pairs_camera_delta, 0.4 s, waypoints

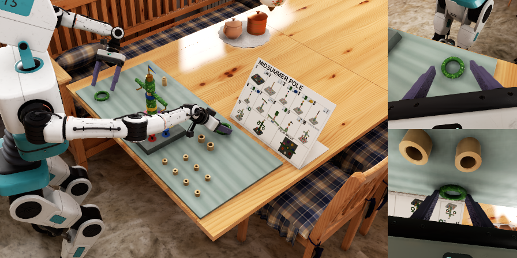R 127 -11 1962, 55 22 81, -63 -53 57, 70. L -432 -205 2128, -26 97 -2, -93 -25 26, 91. Base. Camera 1351, 0 -74 -68

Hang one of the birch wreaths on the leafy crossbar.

R: position x=-27 y=-67 z=-103 rotation rx=-10.3 ry=-2.7 rz=-22.9 grip=-9
